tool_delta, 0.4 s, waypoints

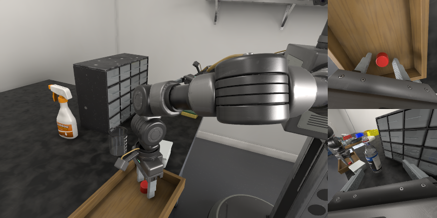R 98 294 897, -83 25 -49, -51 0 86, 110. L -21 461 419, 0 100 0, -52 0 85, 60. Camera 483, 3 42 91, 100 -8 0

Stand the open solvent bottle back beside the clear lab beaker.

R500500500500500500500 L447574379482514526500
